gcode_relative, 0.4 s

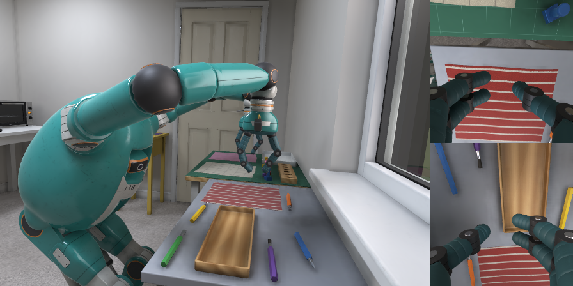R 564 -161 174, 0 0 -100, -100 0 0, 24, tips 0 -21 146, 12 20 147, -12 20 147. L 509 257 146, -1 0 -100, 100 0 -1, 24, tips 0 21 145, 12 -20 146, -12 -20 146. Base. Camera 581 -887 335, -18 97 -14, 98 19 5

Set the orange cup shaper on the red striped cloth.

T1 G91 G1 X0.0 Y0.0 Z0.0 A0.0 B0.0 C0.0 S24.9
T2 G91 G1 X74.8 Y-72.9 Z-28.9 A0.0 B0.3 C-1.0 S24.3
